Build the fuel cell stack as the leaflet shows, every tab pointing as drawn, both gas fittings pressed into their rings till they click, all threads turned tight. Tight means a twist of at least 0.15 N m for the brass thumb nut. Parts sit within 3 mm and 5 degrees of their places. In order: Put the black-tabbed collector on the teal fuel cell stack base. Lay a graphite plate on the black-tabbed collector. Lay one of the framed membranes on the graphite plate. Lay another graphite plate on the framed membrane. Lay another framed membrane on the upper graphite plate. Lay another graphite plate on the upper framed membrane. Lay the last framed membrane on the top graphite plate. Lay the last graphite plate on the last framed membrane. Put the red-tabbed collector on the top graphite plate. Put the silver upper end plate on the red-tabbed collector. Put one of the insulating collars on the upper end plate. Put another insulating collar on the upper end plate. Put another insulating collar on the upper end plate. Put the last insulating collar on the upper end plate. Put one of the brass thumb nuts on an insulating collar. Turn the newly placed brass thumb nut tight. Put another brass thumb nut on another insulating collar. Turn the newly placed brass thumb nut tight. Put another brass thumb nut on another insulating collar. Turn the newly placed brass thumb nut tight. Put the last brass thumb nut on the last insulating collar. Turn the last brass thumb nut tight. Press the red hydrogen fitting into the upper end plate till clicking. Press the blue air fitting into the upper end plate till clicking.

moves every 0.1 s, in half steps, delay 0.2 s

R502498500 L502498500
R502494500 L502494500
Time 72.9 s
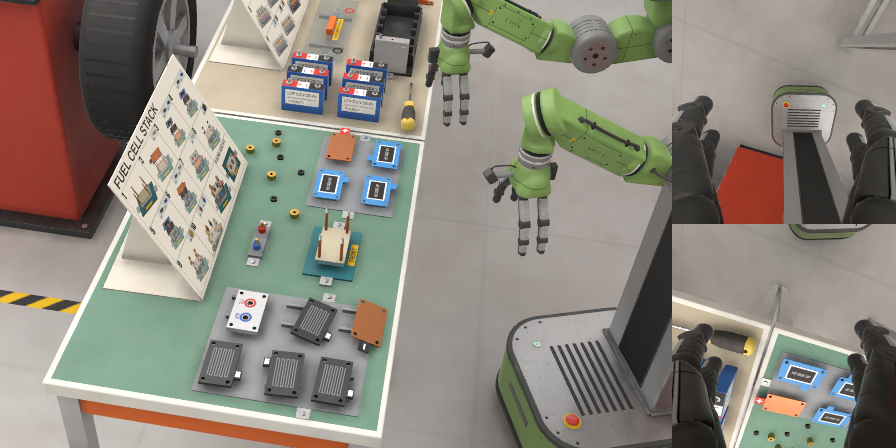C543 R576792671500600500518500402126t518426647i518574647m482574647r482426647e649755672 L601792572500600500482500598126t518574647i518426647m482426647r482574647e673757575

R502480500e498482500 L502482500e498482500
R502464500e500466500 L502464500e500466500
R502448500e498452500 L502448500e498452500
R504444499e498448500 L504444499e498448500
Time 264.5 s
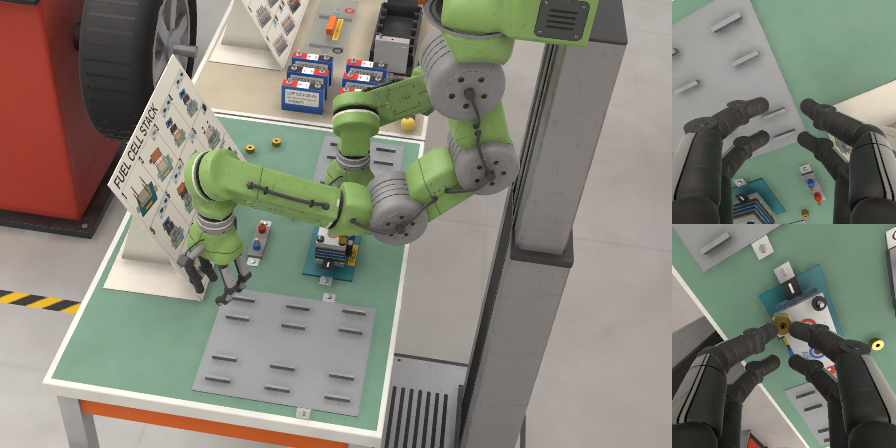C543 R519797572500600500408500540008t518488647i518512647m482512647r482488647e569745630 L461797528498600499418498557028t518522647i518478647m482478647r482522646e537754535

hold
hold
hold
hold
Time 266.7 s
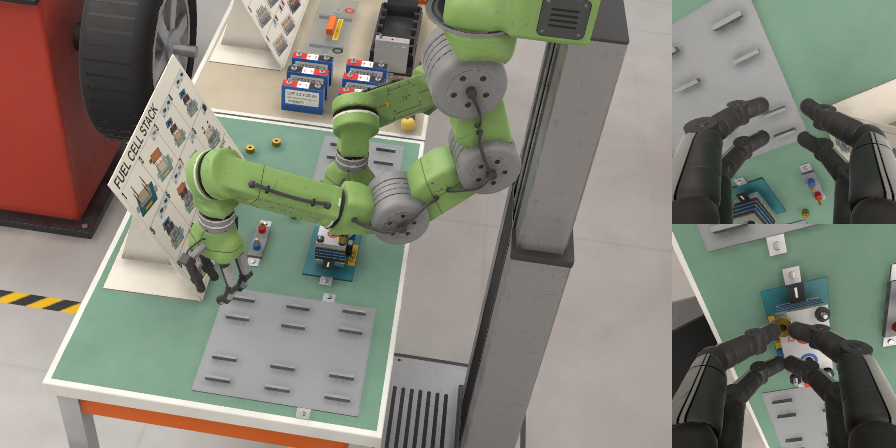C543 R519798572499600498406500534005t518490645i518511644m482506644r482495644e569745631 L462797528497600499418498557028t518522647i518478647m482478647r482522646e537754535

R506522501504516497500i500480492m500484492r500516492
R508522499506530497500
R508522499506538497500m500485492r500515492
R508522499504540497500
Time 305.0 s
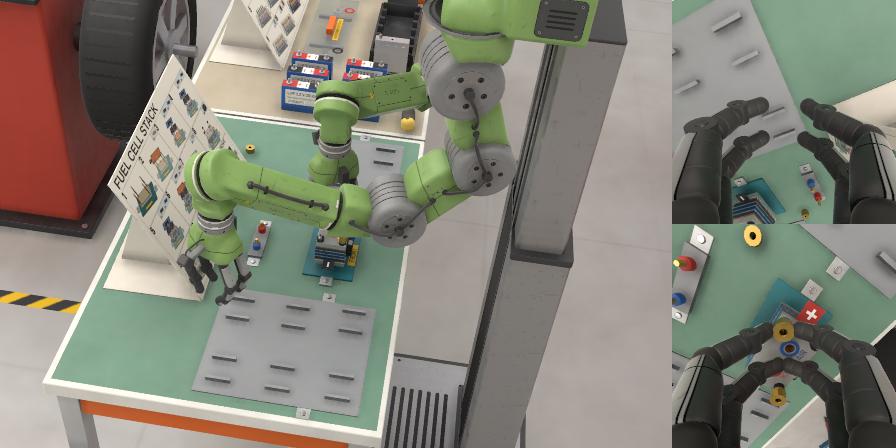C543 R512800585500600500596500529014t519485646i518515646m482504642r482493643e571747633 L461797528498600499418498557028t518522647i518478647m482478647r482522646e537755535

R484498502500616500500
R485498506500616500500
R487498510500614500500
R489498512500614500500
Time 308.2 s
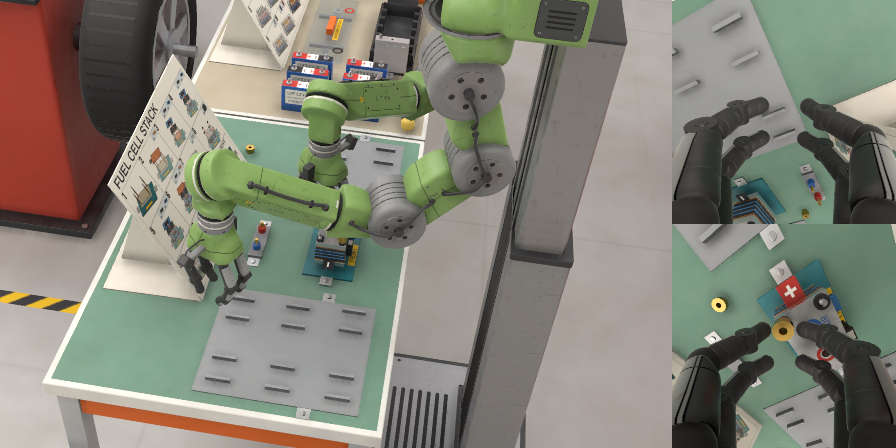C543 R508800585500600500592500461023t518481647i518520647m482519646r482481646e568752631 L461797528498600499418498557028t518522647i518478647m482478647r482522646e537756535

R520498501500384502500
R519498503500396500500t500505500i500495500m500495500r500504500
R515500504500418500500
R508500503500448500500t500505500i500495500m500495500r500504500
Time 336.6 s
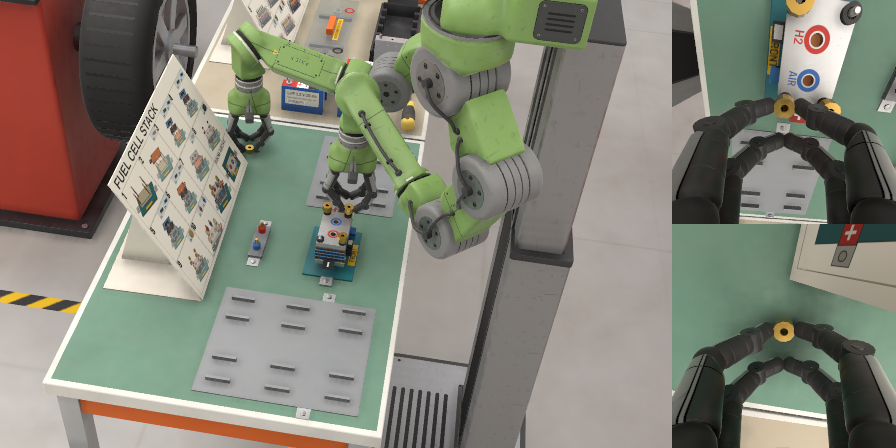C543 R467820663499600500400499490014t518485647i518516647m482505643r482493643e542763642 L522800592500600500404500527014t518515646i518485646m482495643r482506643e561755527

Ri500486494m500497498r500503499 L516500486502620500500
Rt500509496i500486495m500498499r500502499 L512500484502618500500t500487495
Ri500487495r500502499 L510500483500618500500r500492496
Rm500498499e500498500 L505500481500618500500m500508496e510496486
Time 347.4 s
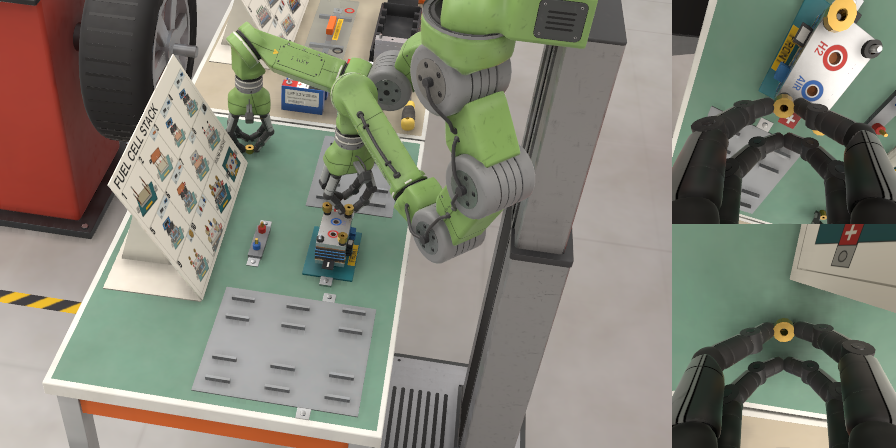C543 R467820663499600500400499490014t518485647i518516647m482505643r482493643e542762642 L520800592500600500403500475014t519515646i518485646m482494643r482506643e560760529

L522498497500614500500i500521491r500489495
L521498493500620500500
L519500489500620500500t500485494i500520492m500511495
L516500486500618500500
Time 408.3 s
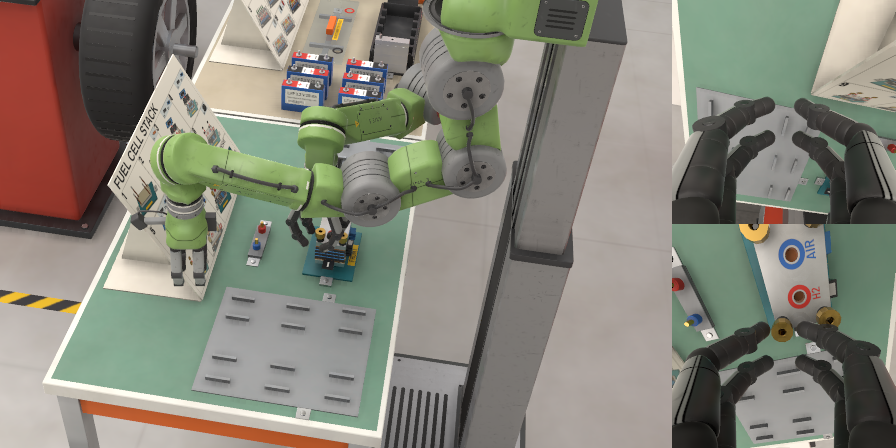C543 R507800565500600500600500493023t519480647i518519647m482519646r482481646e558753619 L450791531501600500496500600017t518517647i518484647m482484647r482516647e525744535

R512498502500430500500t500506500m500495500r500505500
R508498503500462500500t500502499i500497499m500497499r500503499
Rt500508496i500489495m500491495r500510495
Rt500513494i500482492m500484493r500516493
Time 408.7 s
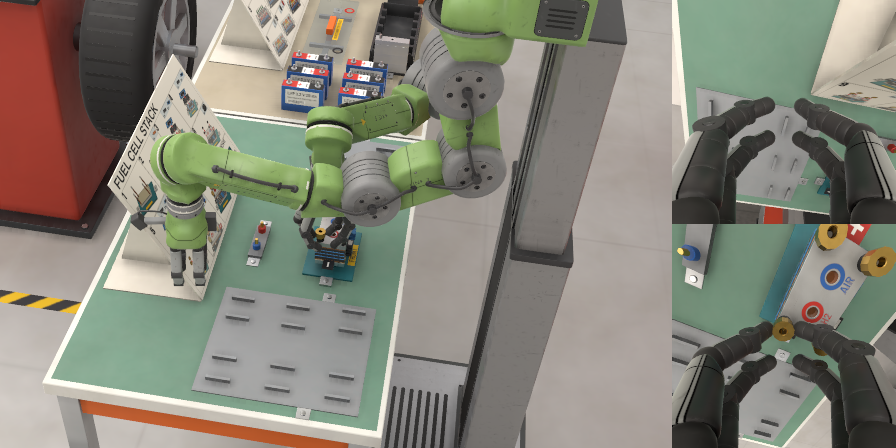C543 R508800565500600500594500534017t519484648i518517647m482515647r482485647e560751621 L450791531501600500496500600017t518517647i518484647m482484647r482516647e525744535

Rt500515493i500481491m500484492r500516492
R502498500500504500500t500516493i500479490m500488494r500512494
R500498500498522500500t499517493i500477490m500488495r500512495
R496498501498548500500m500488495r500512495
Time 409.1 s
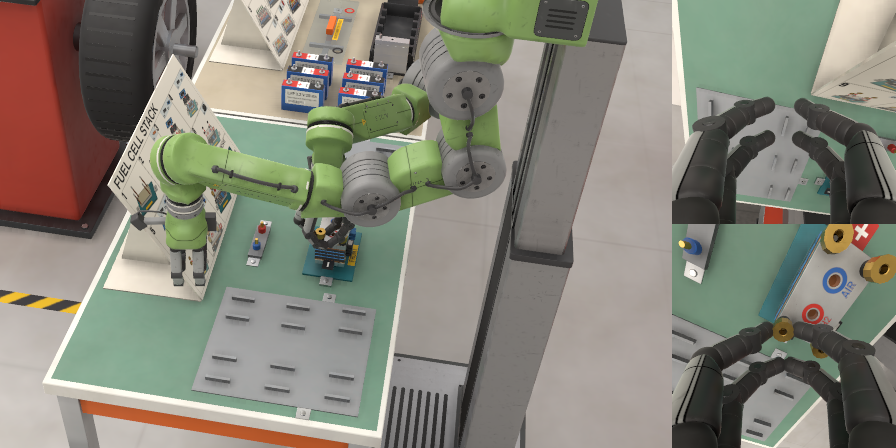C543 R508800565500600500595500533014t519485646i518515646m482506642r482494642e560751621 L450791531501600500496500600017t518517647i518484647m482484647r482516647e525744535

R490498499498578500500
R486498502500602500500
R484498504500614500500t501516494i500479491m500489495r500511495
R485500508500616500500t501515494i500481492m500490496r500510496
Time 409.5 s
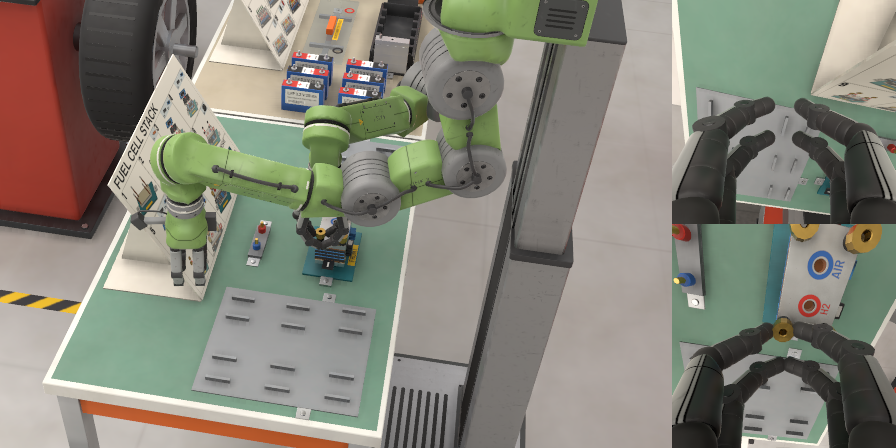C543 R506800565500600499599500485014t518485647i518515646m482506643r482495643e559753620 L450791531501600500496500600017t518517647i518484647m482484647r482516647e526744535

R488500512500616500500t501514494i500481492m500491496r500509496
R490500514502616500500t500513495i500483493m500493497r500507497
R494500517502618500500t500512495i500484494m500494497r500506497
R497500519500618500500t500511496i500486495m500495498r500505498
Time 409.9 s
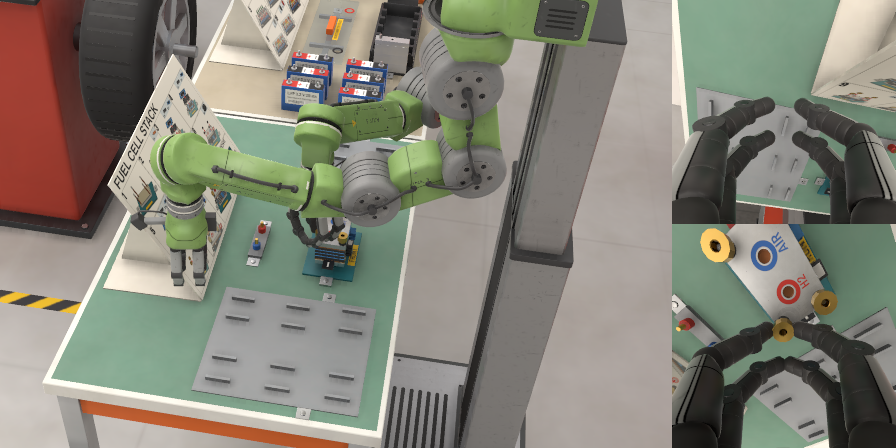C543 R503800567500600500556500417014t519485647i518515646m482506643r482494643e557756619 L450791531501600500496500600017t518517647i518484647m482484647r482516647e526744535

R500500518500616500500m500496498r500504498
R505500520500616500500t500510496i500487495
R509500519500616500500m500497498r500503498
R510500517500616500500
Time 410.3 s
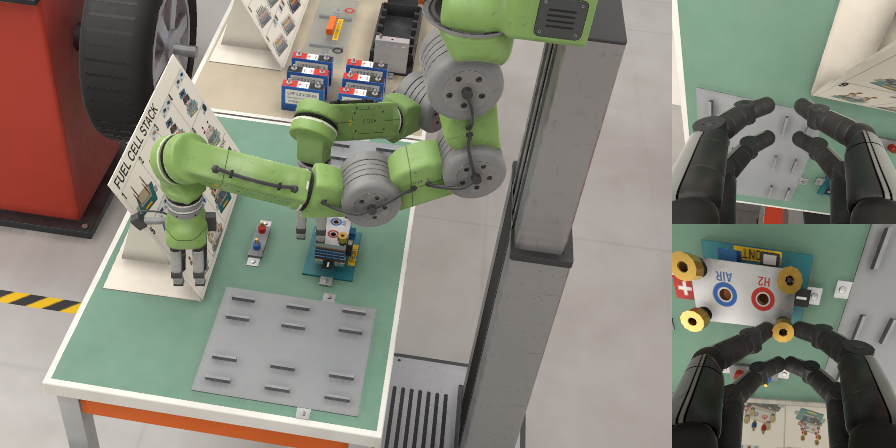C543 R502800570500600500478500403014t518484647i518515647m482506643r482494644e557760620 L450791531501600500496500600017t518517647i518484647m482484647r482516647e526744535

R514500514502616500500e509508507
R516498512502612500500t500511496i500485494m500495498r500505498e509504507
R515498508500594500500t500512495i500484493m500494497r500506497e509502507
R513500504500566500500t500509496i500487495m500495498r500505498
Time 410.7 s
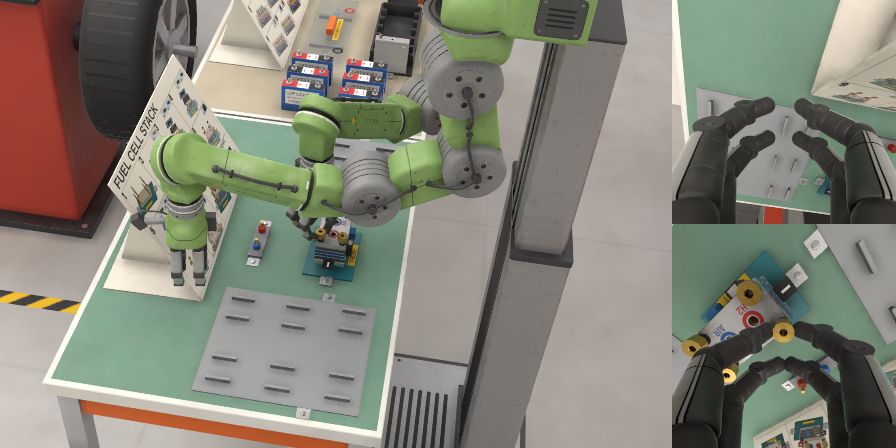C543 R505800573500600501414501449014t518485647i518515647m482507643r482494643e559762622 L450791531501600500496500600017t518517647i518484647m482484647r482516647e526744535

R504500501500516500500t500503499i500496499m500499500r500501500
R498500498500466500500t500499500i500501500m500501500r500499500
R491498495500424500500t500498500i500501500m500502500r500498500
R489500491500398500500t500498500i500502500m500502500r500498500
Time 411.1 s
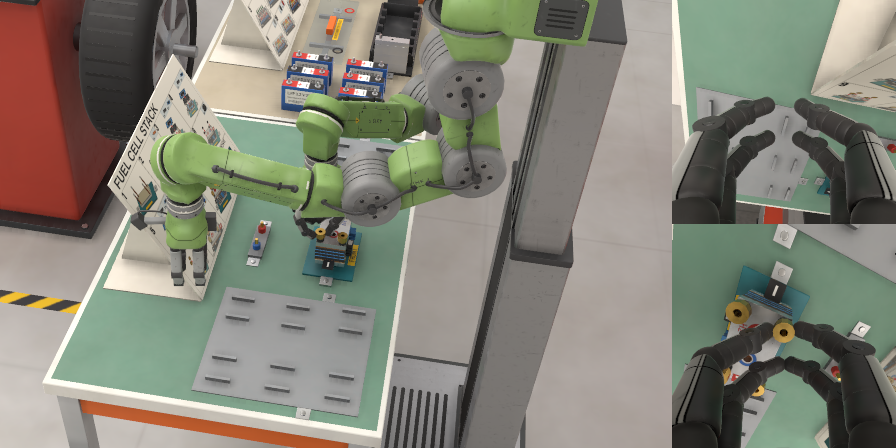C543 R505800573500600501406500465016t518484647i518517647m482507643r482493644e559762623 L450791531501600500496500600017t518517647i518484647m482484647r482516647e526744535

R488498489500386500500t500498500i500502500m500503500r500497500
R492498487498384500500t500497500i500503500m500503500r500497500
R496498484498384500500t500498500i500501500m500504501r500495501
R500500484498382500500t500499500m500506502r500494502
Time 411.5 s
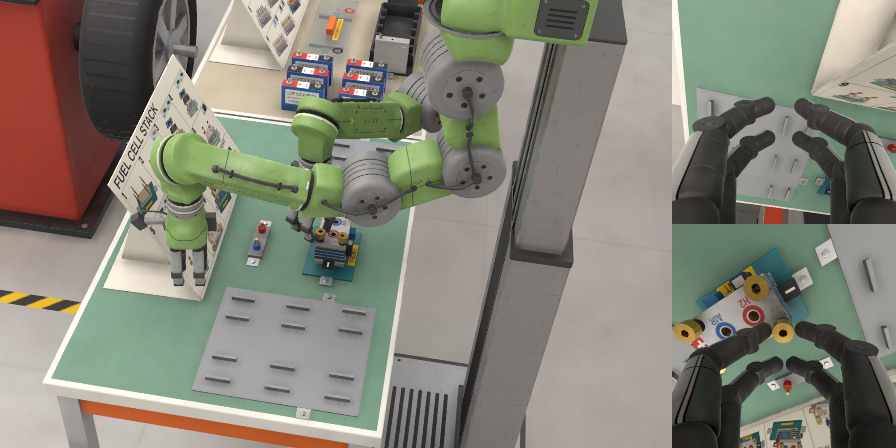C543 R503800571500600501456501410022t518481647i518519647m482510643r482490643e557759621 L450791531501600500496500600017t518517647i518484647m482484647r482516647e526744535

R502500484500382502500m500507503r500493503
R506498485500384502500m500506502
R510498486500384500500r500496501
R514498486498384500500t500501500
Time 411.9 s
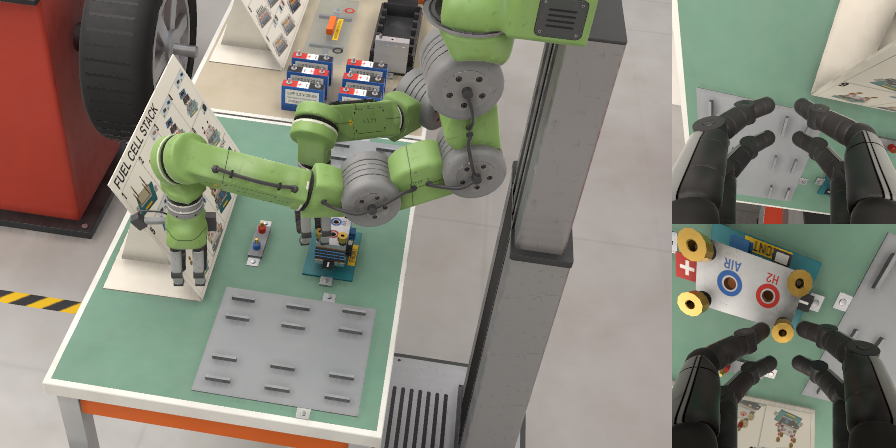C543 R503800567499600501546501411023t518480647i518519647m482518646r482483646e557756619 L450791531501600500496500600017t518517647i518484647m482484647r482516647e526744535

R515500490498384500500
R517498492500384500500m500501501
R520500497500384500500
R520498499500388500500t500503500i500496500m500498500r500502500
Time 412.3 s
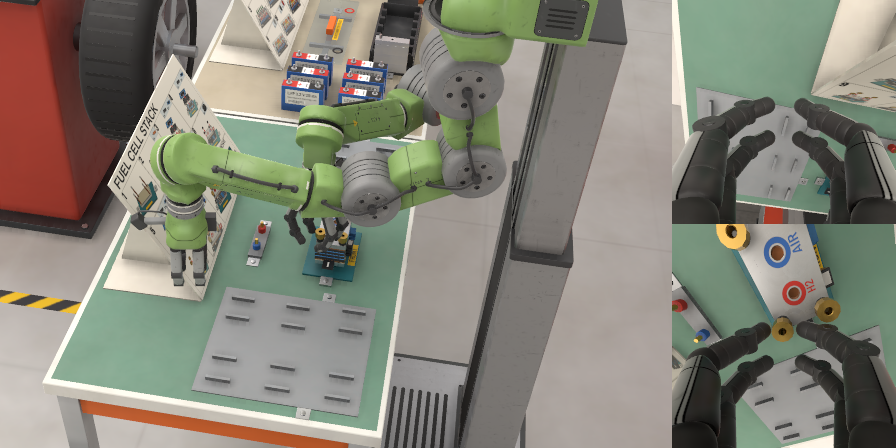C543 R506800565500600500596500474022t518481647i518519647m482519647r482481646e558754619 L450791531501600500496500600017t518517647i518484647m482484647r482516647e526744535

R517500504500406500500t500506500i500495500m500494500r500504500e512482511 Le498502500
R512498502498430500500i500495500r500504500
R508498503498462500500t500500499i500499499r500504500
Rt500507497i500490496m500493497r500507497
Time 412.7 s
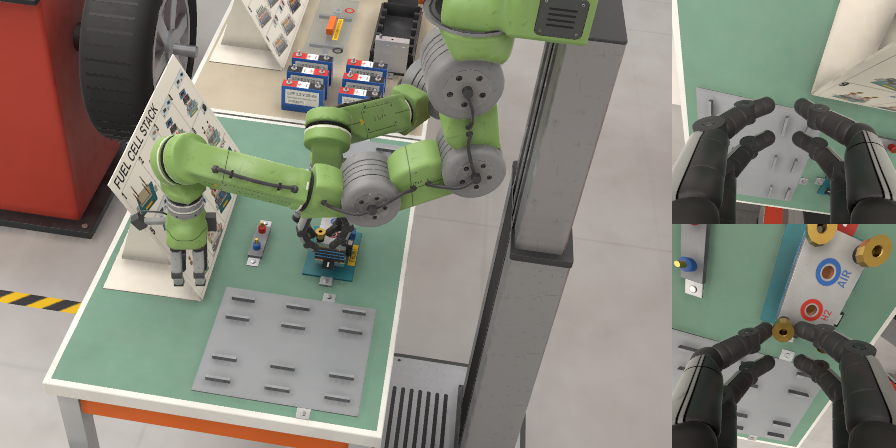C543 R508800565500600500596500529017t518484648i518517647m482515647r482484646e560750621 L450791531500600500496500600017t518517647i518484647m482484647r482516647e525744535

Rt500512494i500482492m500486493r500513494
Rt500517493i500478490m500482491r500517492
R502498500500504500500t500517493i500477490m500486493r500514494
R498498500502524500500t500517493i500477489
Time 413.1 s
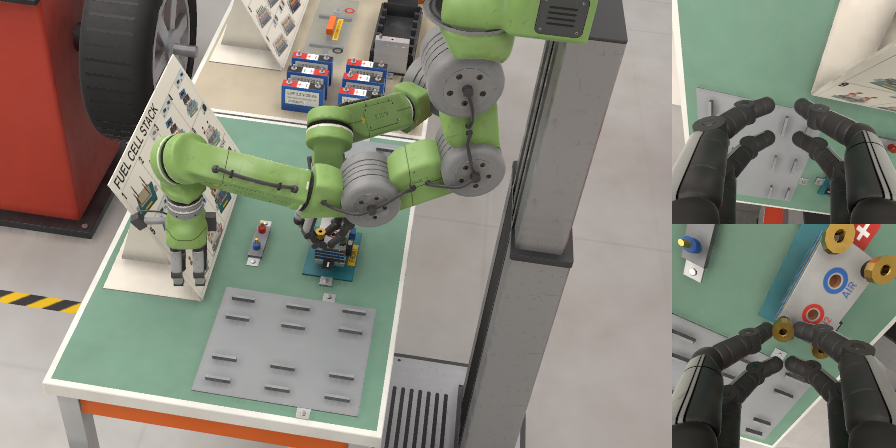C543 R509800565500600499594500535014t518485646i518515646m482505642r482493643e560750621 L450791531501600500496500600017t518517647i518484647m482484647r482516647e525744535

R494498499502548500500
R490498499500580500500t500516493i500477490
R486498502500602500500
R485498506500614500500t500515494i500479491m500490496r500510496
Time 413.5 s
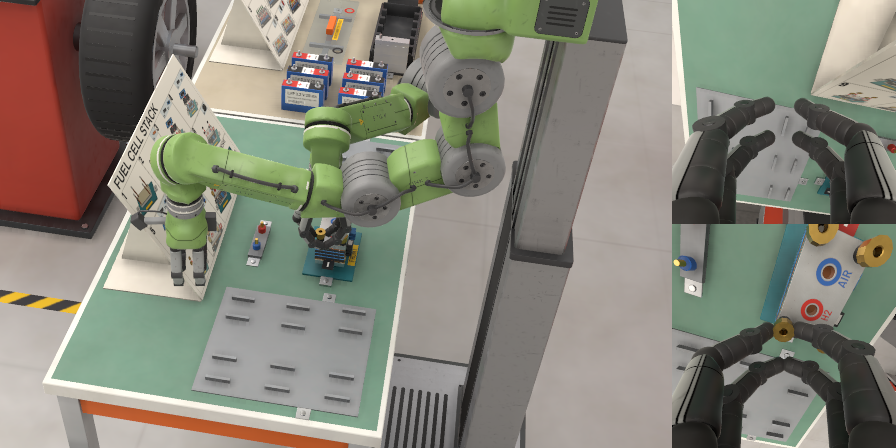C543 R507800565500600500600500504014t518485646i518515646m482505642r482494643e559751620 L450791531501600500496500600017t518517647i518484647m482484647r482516647e525744535

R485498508502618500500
R488498512502618500500t500514494m500491496r500509496
R490498516500616500500i500480492m500492496r500508496
R494498517500616502500t500513495i500482493m500493497r500506497
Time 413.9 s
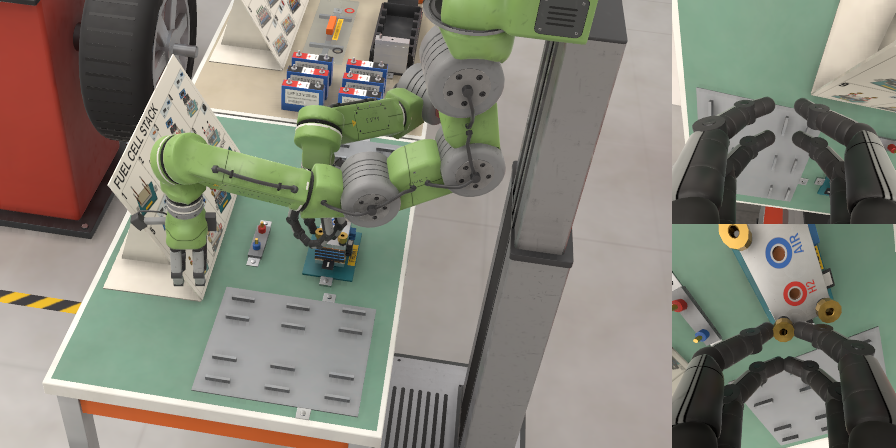C543 R504800566501600500571500430014t518485647i518515646m482505643r482494643e557754619 L450791531501600500496500600017t518517647i518484647m482484647r482516647e525744535

R497500519500616500500t500512495m500494497
R500500518500616500500i500483493m500495497r500505497
R503498520500618500500t501511496r500505498
R507498519502618500500i500484494m500496498r500504498
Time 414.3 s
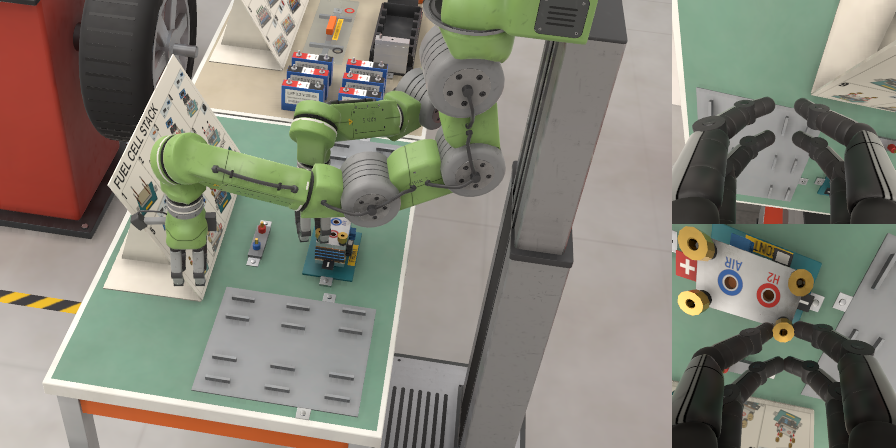C543 R502800569500600499498500400014t518485647i518515647m482506643r482494643e557758620 L450791531501600500496500600017t518517647i518484647m482484647r482516647e525744535

R510500517502616500500m500495498r500505498
R514500514500616500500t500512495i500483493
R518500512500612500500i500484494
R516498510500594500500
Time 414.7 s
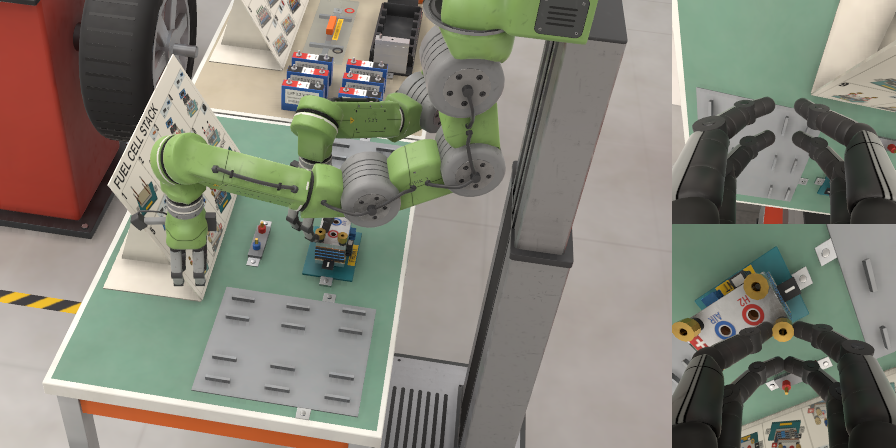C543 R504800573500600500425500434014t519484647i518515647m482506643r482493643e559761622 L450791531501600500496500600017t518517647i518484647m482484647r482516647e525744535

R513498504500566500500t500508497i500488496m500497499r500503499
R504500501500514500500t500503499i500495498m500499499r500501499
R498500498500466500500t500499500i500500499m500501500r500499500
R491500495500422500500t500499500i500501500m500501500r500499500
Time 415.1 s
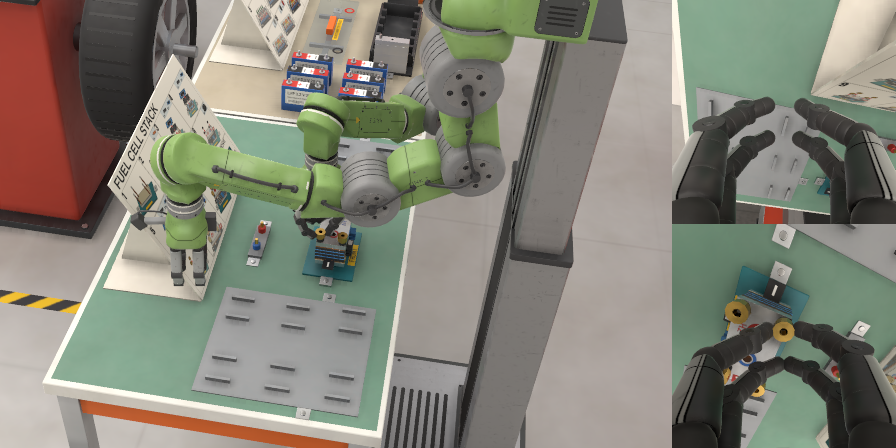C543 R506800574500600500403500474015t518484647i518516647m482506643r482493643e560763623 L450791531501600500496500600017t518517647i518484647m482484647r482516647e525744535

R489500491500398500500t500498500i500501500m500502500r500498500
R488498489500386500500t500498500i500502500m500502500r500497500
R492498487500384500500t500497500i500503500m500503500r500497500
R496498484500382500500t500498500
